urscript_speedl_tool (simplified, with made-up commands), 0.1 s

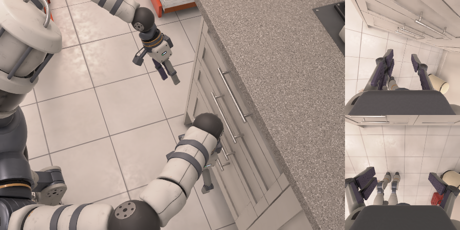R 122 993 390, 0 100 0, 34 0 -94, 120. L 61 1089 746, 40 89 -22, 51 -42 -76, 44. Camera 1824, 5 87 48, 100 -6 0

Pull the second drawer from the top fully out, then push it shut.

right: speedl(in_tool([0.000, 0.000, 0.000, 0.00, 0.00, 0.00]), a=5)
right: rq_move(0)
left: speedl(in_tool([0.009, 0.059, 0.138, -0.54, 0.34, -0.36]), a=5)
left: rq_move(161)
